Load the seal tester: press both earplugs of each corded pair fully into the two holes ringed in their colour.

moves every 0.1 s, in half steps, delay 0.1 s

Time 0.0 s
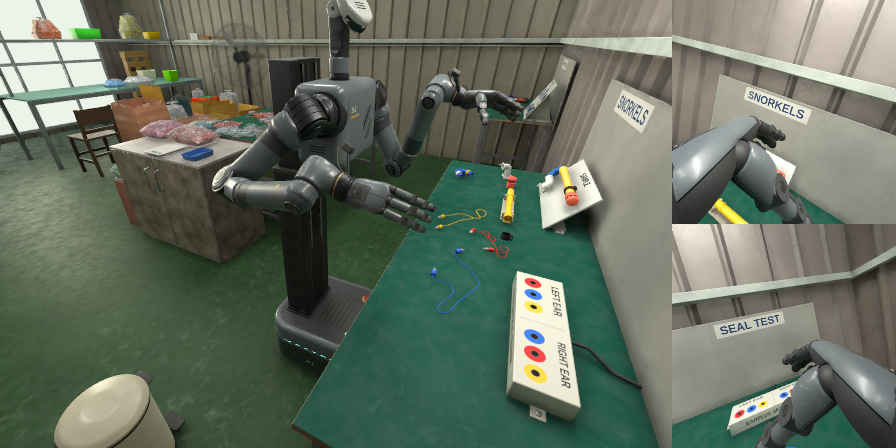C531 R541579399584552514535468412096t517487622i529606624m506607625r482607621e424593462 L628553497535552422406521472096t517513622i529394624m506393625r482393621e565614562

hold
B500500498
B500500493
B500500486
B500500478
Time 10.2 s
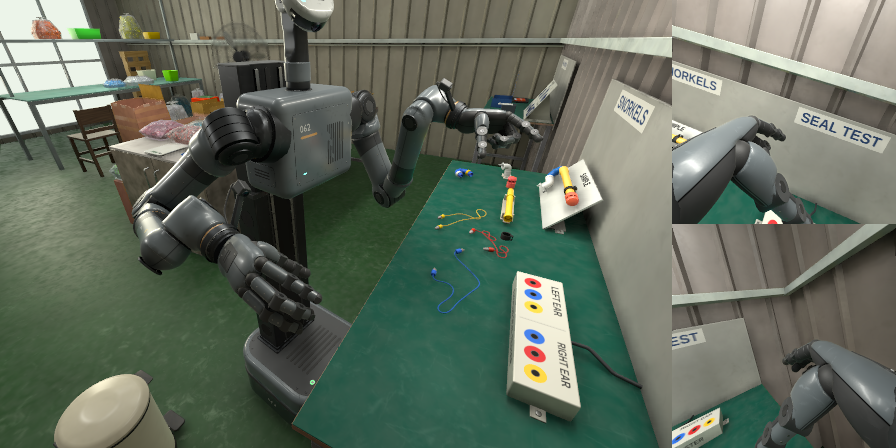C531 R490579336585552496516468407096t517487622i529606624m506607625r482607621e388594421 L595553418518552416403521492070t517513622i529395624m506456575r487460567e546614494

R527502431
R534502418
R537500412500500500500
R537500409
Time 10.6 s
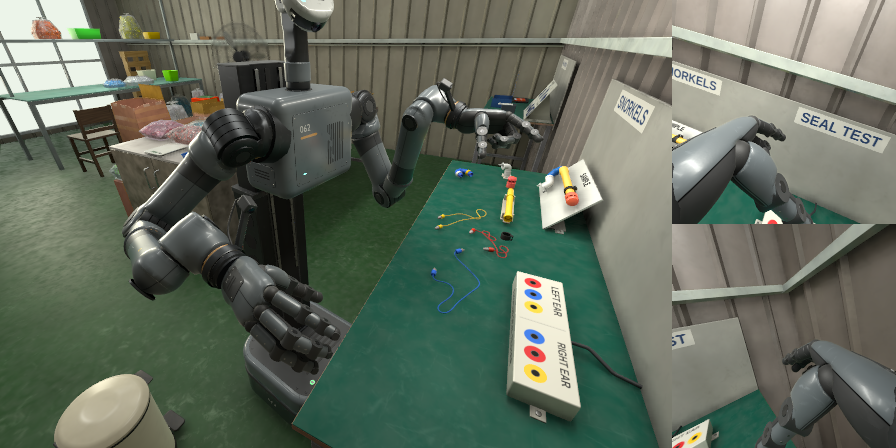C531 R497579319585552497516468407096t517487622i529606623m506607625r482607621e393596401 L595553417518552416403521492070t517513622i529395624m506456575r487460567e546614494

R536500410
R534500415e545502426
R530500427e544502440
R522500446
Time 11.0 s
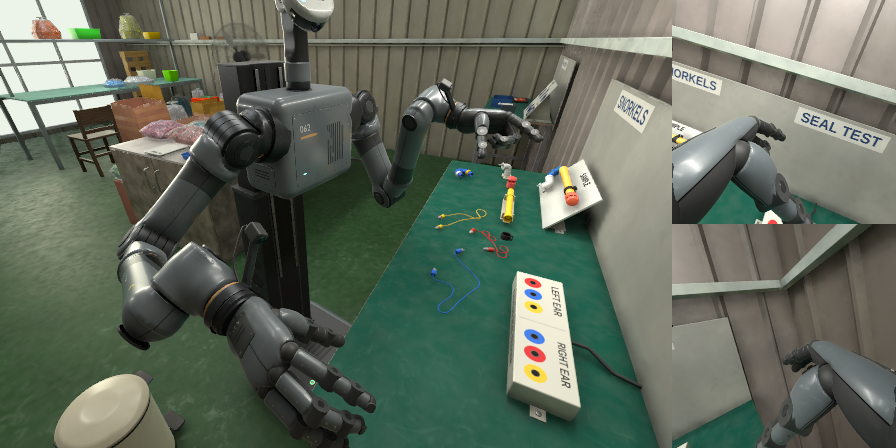C531 R504579300585552497516468407096t517487622i529606623m506607625r482607621e402596384 L595553417518552416403521492070t517513622i529395624m506456575r487460567e546614494

R515500466
R505500485
hold
hold
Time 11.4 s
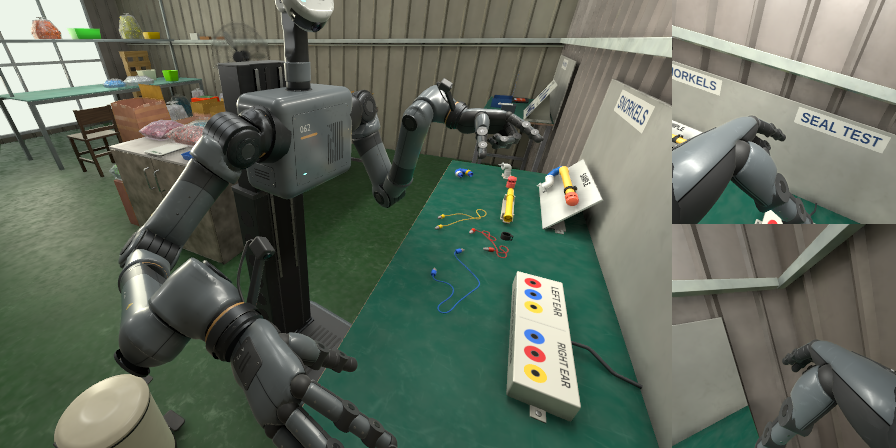C531 R506579295585552496516468407096t517487622i529606623m506607625r482607621e405596380 L595553418518552416403521492070t517513622i529395624m506456575r487460567e546614494

R500500500
hold
L502498499499500498500
L504492495500500496500
L507486489498500492500
L511478482496500486500e516494504
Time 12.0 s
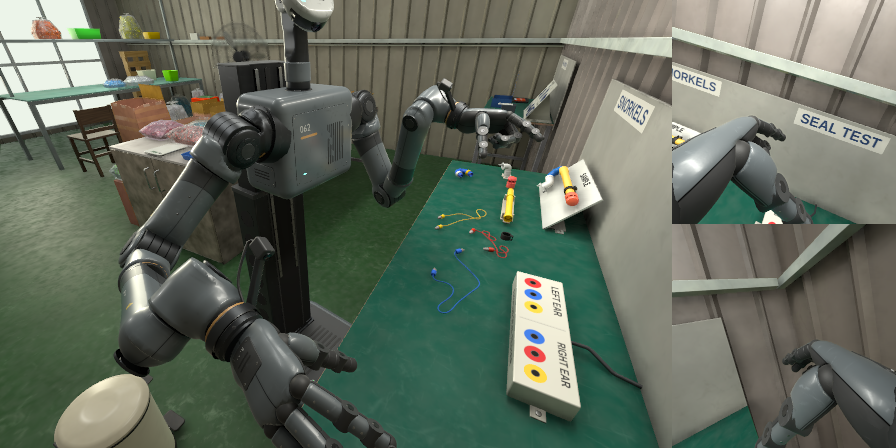C531 R506579295585552496516467407096t517487622i529606623m506607625r482607621e405596380 L596552417519551416403523492070t517513622i529395624m506456575r487460567e547613494

L513472479495500480500e523490508
L514464473495500475500e526488508
L514456469494502469500e529484506
L513450462493504465500e533482509
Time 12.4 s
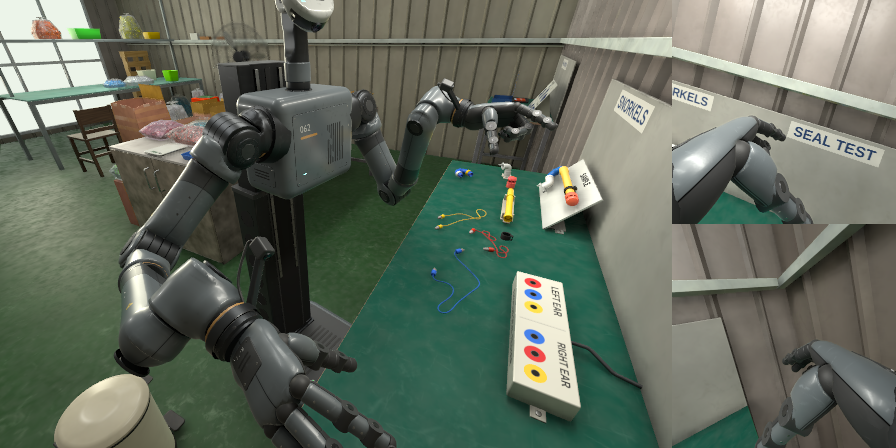C531 R506579295585552496516467407096t517487622i529606623m506607625r482607621e405596380 L599545411527544414408538491070t517513622i529395624m506456575r487460567e553611495

L510448457493504460500e537478508
L506444455495506455500e540474509
L499442450497510451500e543470510
L492444447499512447500e544466512
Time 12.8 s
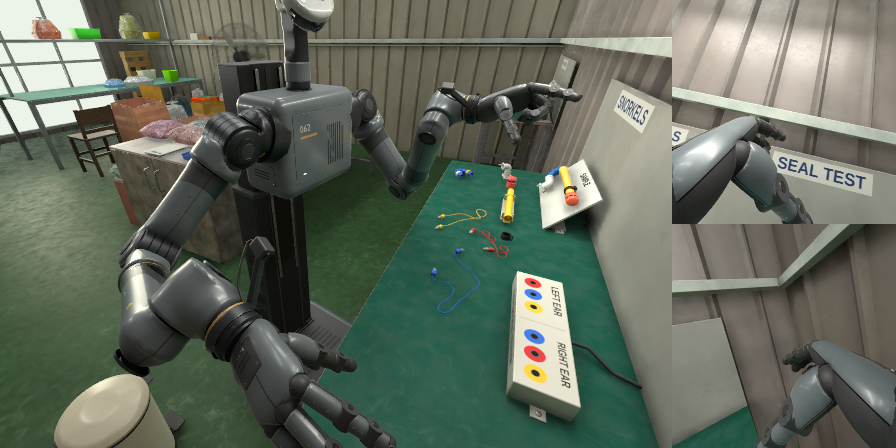C531 R506579295585552496516468407096t517487622i529606623m506607625r482607621e405596380 L601533401535531412424565493070t517513622i529395624m506456575r487460567e562605497

L486450444501516442500e546462515
L479460440504520440500e546458515
L474472439511522438500e546452515
L472486440517524437500e547446517
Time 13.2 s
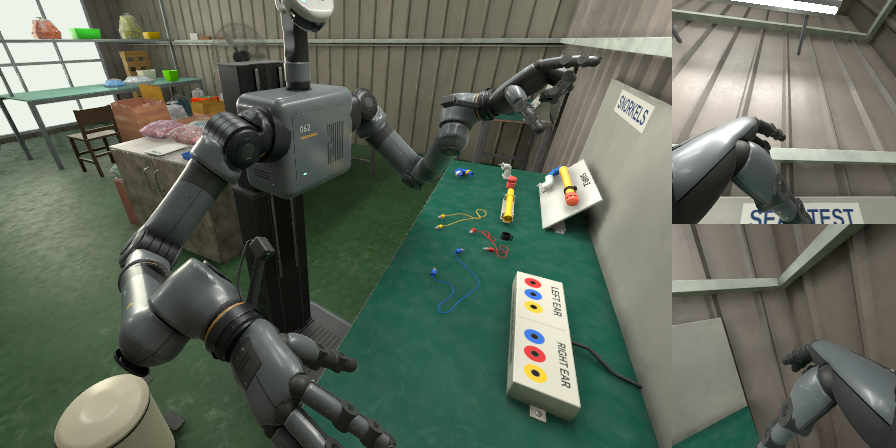C531 R506579295585552496516468407096t517487622i529606623m506607625r482607621e405596380 L597522388534517408459591502070t517513622i529395624m506456575r487460567e573595500

L474506443523526436500e545442518
L483524450530526436500e542438520
L496536461536524438500e538432522
L512542477542520437500e537428520
